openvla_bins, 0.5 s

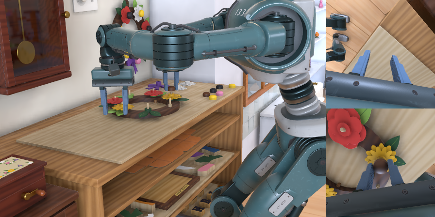R 32 -85 1752, 3 96 28, 97 -10 23, 31. L -134 4 1236, 4 96 28, -100 2 7, 46. Base. Camera 492, -4 -96 -28

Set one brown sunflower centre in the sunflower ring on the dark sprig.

128 136 131 128 128 128 1 128 128 128 128 128 128 106 128 128 128
